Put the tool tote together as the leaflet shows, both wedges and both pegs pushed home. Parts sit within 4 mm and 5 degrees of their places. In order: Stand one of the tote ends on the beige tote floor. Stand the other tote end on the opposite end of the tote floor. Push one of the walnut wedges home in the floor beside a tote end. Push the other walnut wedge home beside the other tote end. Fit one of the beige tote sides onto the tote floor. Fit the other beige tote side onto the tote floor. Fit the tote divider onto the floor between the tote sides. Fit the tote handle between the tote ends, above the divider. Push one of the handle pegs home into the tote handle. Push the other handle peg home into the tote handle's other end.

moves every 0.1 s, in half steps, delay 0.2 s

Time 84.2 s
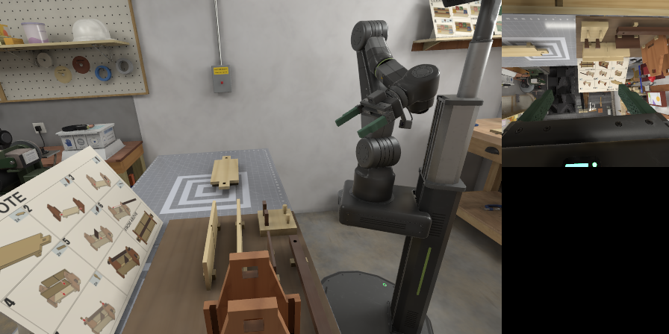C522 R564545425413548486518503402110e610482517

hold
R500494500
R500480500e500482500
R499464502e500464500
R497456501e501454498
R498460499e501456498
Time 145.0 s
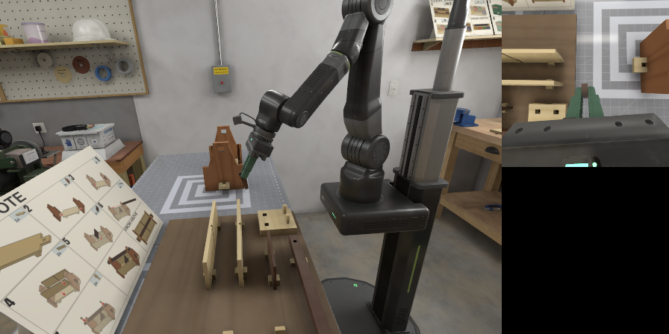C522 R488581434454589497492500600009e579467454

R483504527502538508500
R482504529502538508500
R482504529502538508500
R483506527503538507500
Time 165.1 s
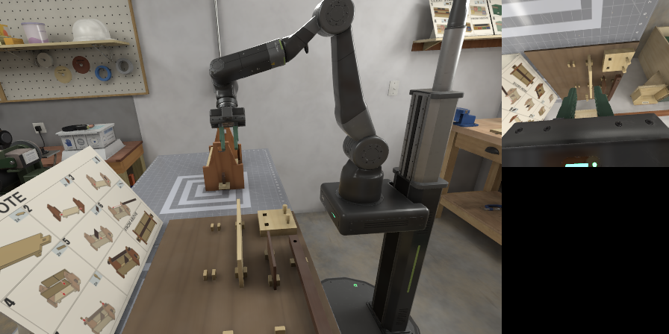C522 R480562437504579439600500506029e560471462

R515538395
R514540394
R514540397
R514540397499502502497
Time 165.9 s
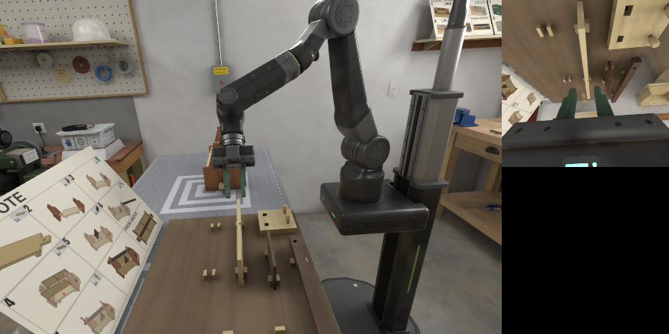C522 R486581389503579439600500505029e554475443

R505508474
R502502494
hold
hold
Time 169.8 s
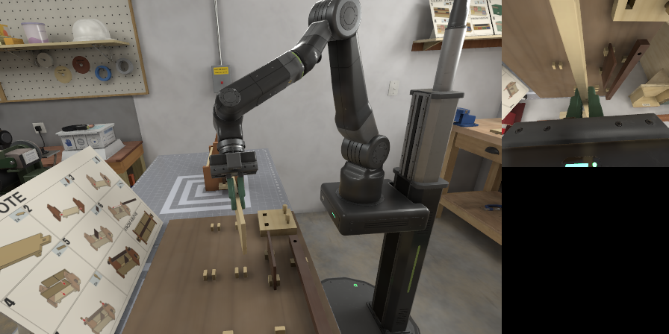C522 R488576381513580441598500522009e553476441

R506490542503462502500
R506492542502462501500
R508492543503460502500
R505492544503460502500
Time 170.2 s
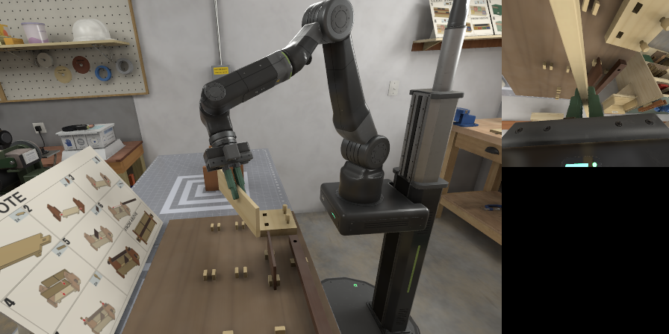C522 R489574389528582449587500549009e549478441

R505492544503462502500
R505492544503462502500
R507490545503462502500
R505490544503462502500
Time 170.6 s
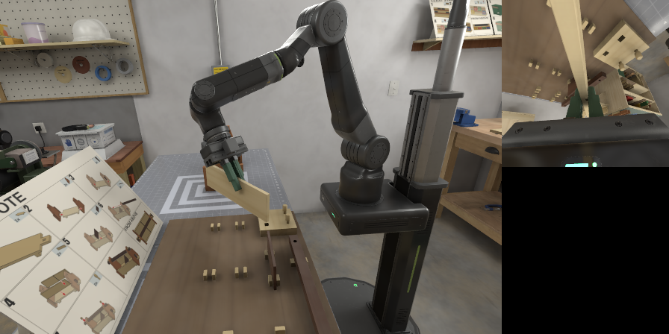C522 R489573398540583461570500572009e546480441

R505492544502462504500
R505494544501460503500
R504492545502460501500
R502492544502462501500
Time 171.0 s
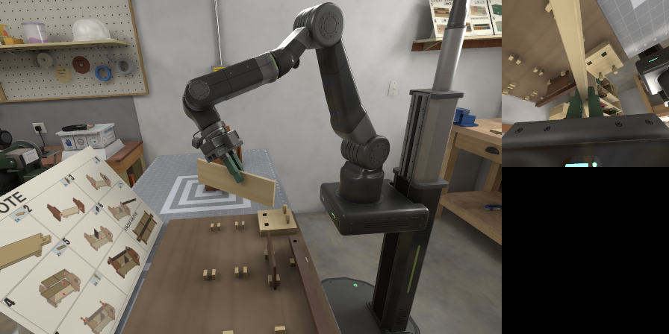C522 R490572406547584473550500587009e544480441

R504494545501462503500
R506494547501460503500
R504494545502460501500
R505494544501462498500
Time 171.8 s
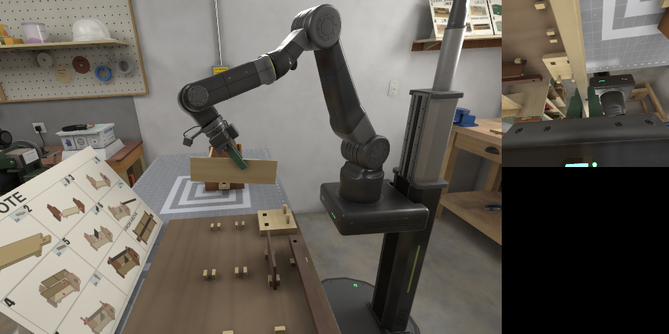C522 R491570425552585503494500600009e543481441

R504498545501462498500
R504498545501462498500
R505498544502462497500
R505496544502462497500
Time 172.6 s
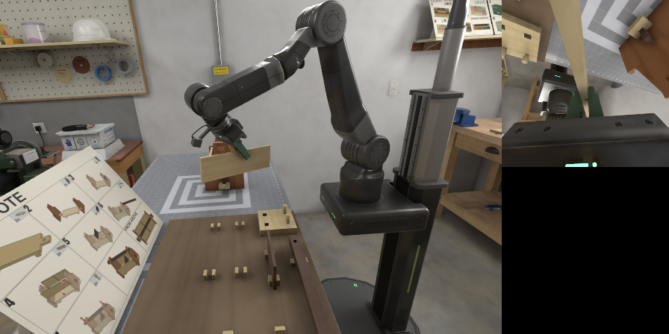C522 R492569445543583535437500578009e548478442

R502498544503462499500
R503496543503460499500
R503496543503460499500
R501496543503462499500
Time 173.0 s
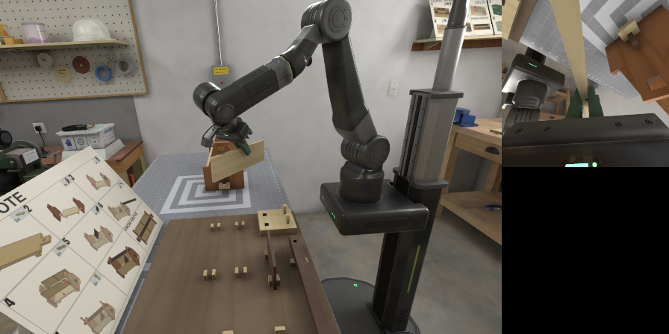C522 R492569454533582548418500557009e552476444

R501498543503462499500
R501498546504462500500
R502498549504462500500
R497496556503460499500
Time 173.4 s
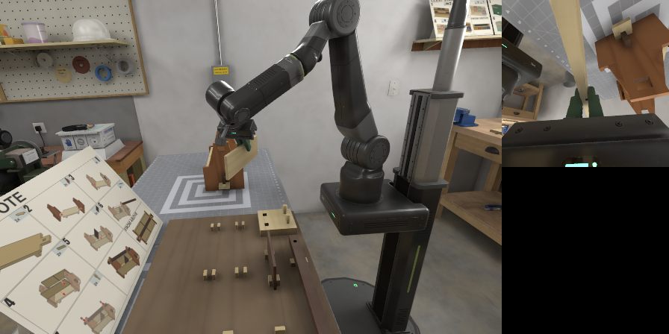C522 R492568462520580556406500534009e557474446

R494496565503462499500
R491498584504468500500
R485500600503476502500
R480502608502486501500
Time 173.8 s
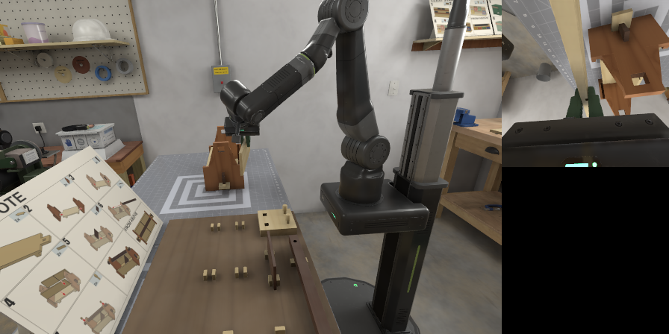C522 R491568474504579561400500506009e563471451

R479502610
R479502610
R478502605
R479512577
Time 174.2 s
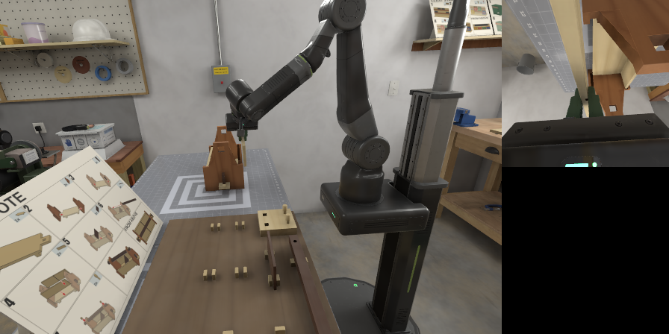C522 R487569496496578562400500494009e564470458

R478520545
R486516517
R497504505
R503498499
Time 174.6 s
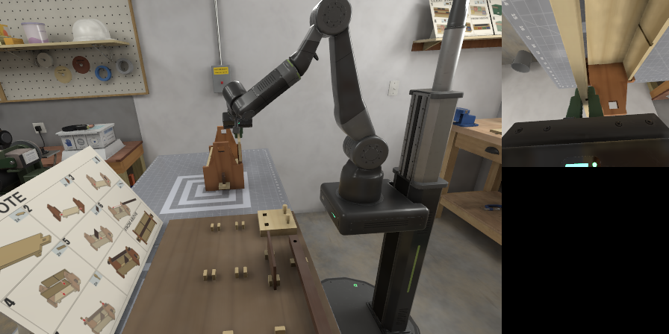C522 R482571513496578563400500494009e557472463

hold
hold
hold
R501498498
R502498497
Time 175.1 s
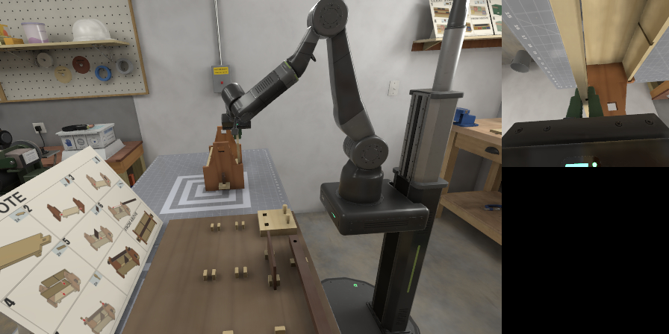C522 R481572514496578563400500494009e556473464

hold
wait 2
R501504498
R500508500
R502508501
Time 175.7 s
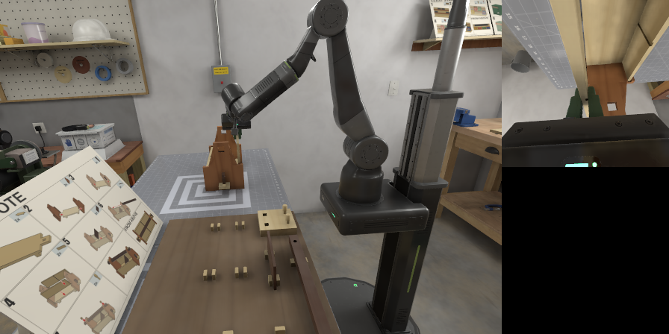C522 R481572514496578563400500494009e556473464

R503506499
R504502498
R503500495
R502502497498500499500
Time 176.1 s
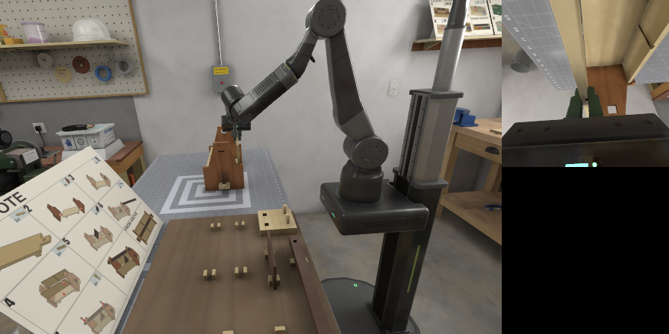C522 R481574514496578563400500494009e555473464

R503504499497500501500
R502506501497500501500
R502504501
R502502501
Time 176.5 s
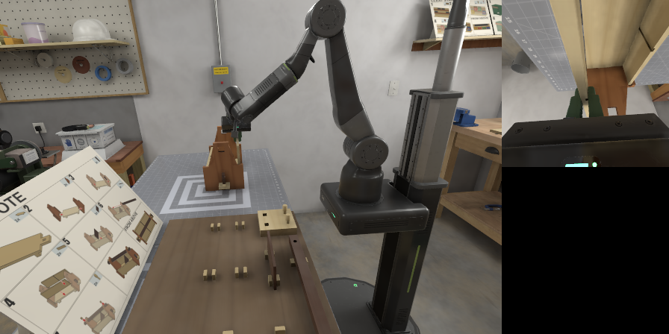C522 R481575513496578562400500494009e554473464

hold
hold
R503514499
R503530499
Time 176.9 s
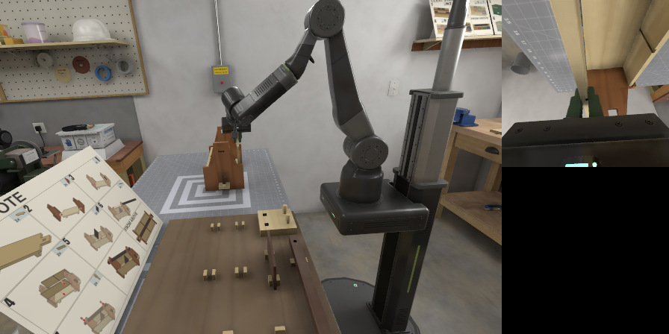C522 R481576513496579562400500494009e554473464

R503548499
R500558500
R502560501
R503552499
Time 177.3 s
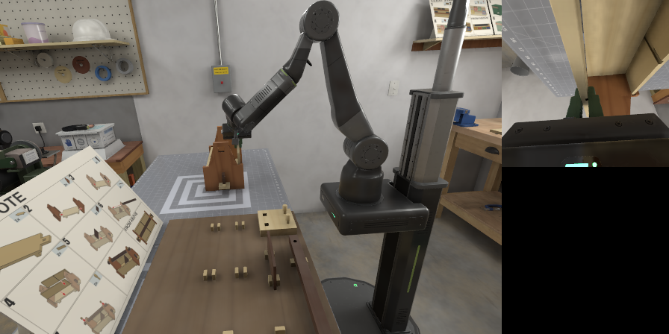C522 R482584513496579562400500494009e550475464

R503536499
R503520499
R503508499
hold
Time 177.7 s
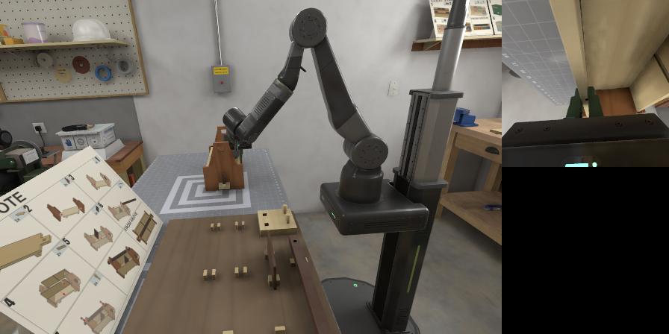C522 R481594514496579562400500494009e542479465

hold
R503500499498500499520
hold
hold
hold
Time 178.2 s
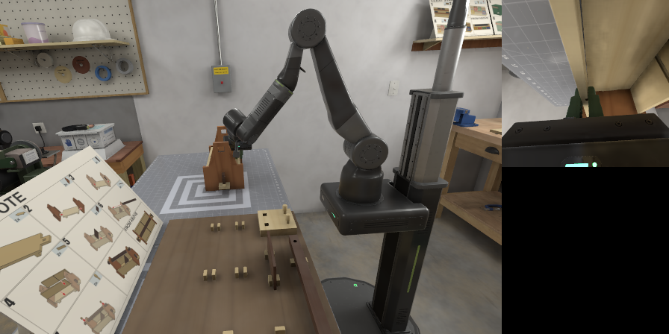C522 R481594514496579561400500494009e542479465

hold
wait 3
R503478499
R504456498
R509432489493500500500
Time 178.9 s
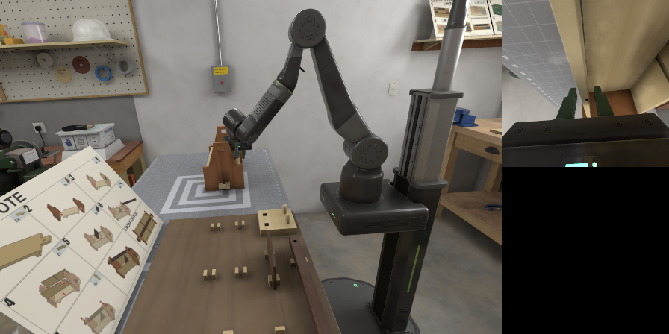C522 R482594514497579561400500494029e543479465

R516420482484500499500
R526432471474502500500
R534454462466502497500
R535464456462500497500
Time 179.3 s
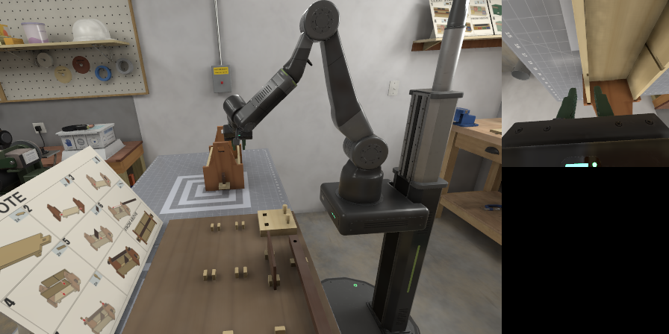C522 R483582512496582556400500494029e553474464

R537466455461500498500
R538466453461500498500
R537466450462500497500
R536468445460500496500
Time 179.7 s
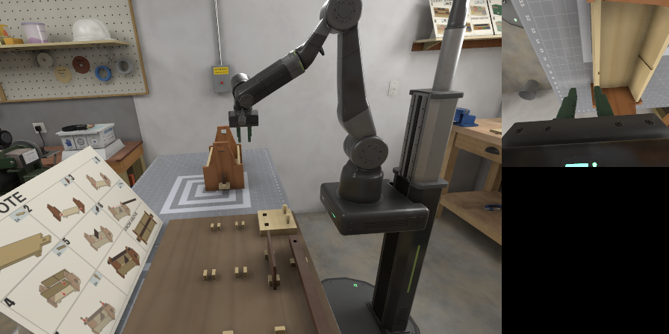C522 R490573503497594533400499494029e567469464

R534472436460500496500
R530480417462500497500
R525490399466502497500
R519500386469502497500
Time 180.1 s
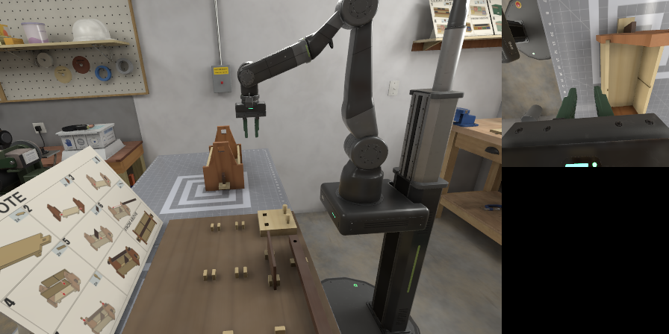C522 R498565489499600501400499494029e579467464

R517504382469500497500
R514508383471500498500
R513510384473500497500
R513514384475502498500
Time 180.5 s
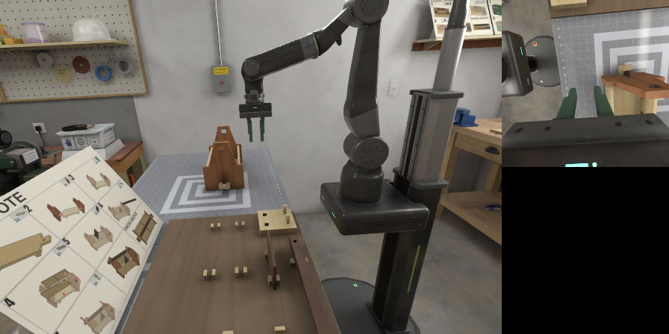C522 R502565465501598479400499494029e583466462

R510520385477502499500
R506524387478500498500
R503528388481500497497
R502530390482502498500
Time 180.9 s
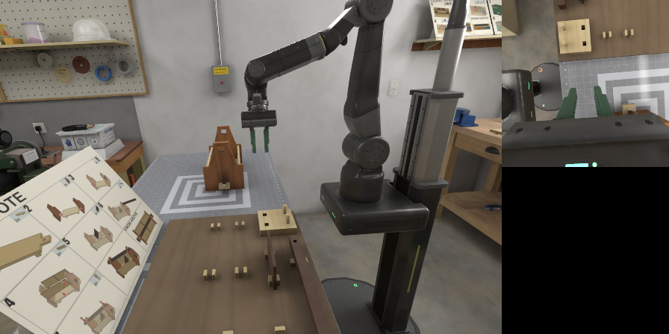C522 R504568440501593462400499495029e582466460

R504530391482502498500
R504530391482500498500
R504532391484500499500
R504532391484502499500
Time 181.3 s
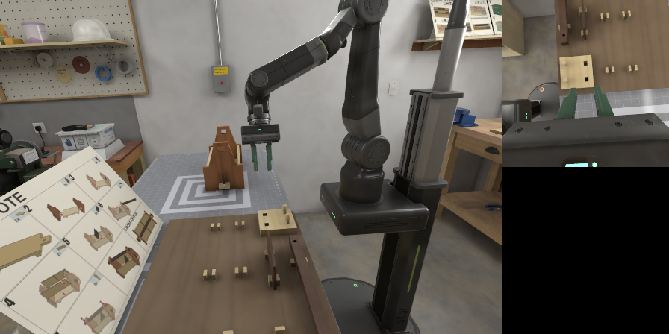C522 R504574417503587451400500495029e576467456

R504532391482502498500
R503530392482500498500
R503530392484500499500
R503530392483502501500
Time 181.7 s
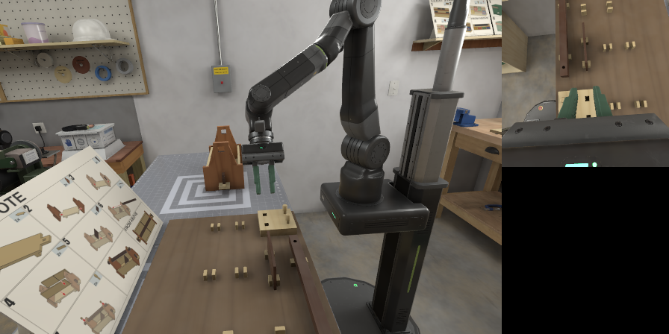C522 R505580396503581442400500495026e570469450

R502530397484502499497
R503524418487500499500
R503518444491500499500
R503510473
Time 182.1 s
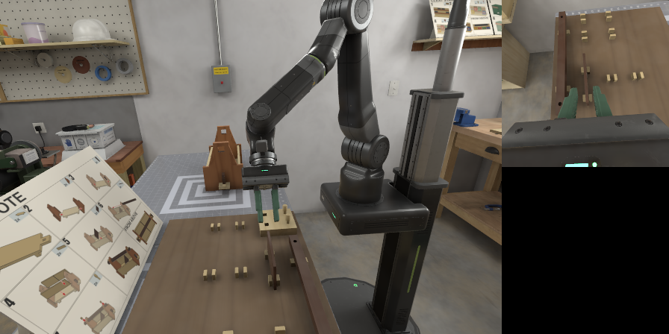C522 R505586373503574433400500495026e561473440

hold
R503500502498500499500
hold
hold
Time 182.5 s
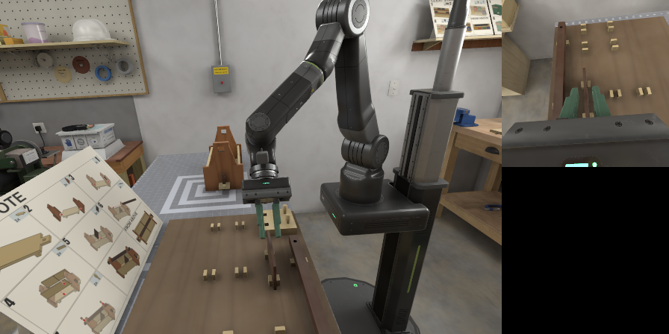C522 R505588365503571430400500495023e558476436

hold
hold
R501498503
R501498506
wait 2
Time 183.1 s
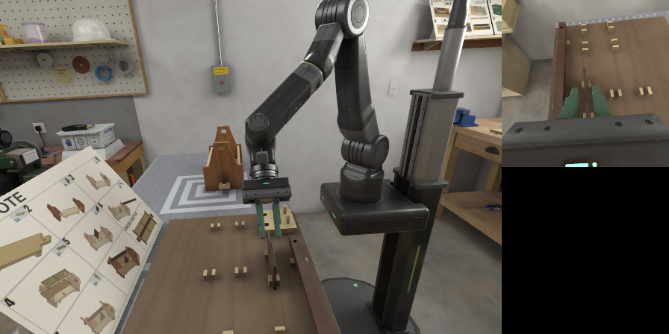C522 R505588365504571429400500495023e558476436

hold
R502512497
R502526489
R503540481
R502548478
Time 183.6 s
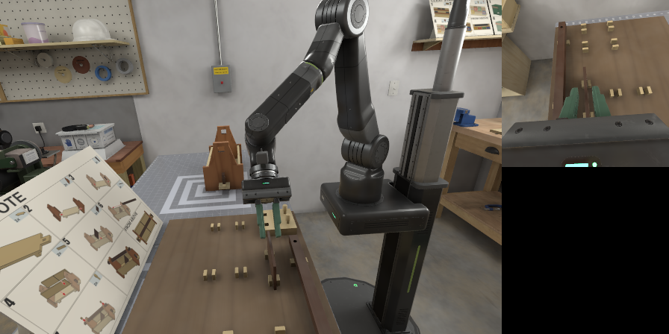C522 R505590365504571429400500495023e556477434

R503542485
R500528496
R501512503
hold
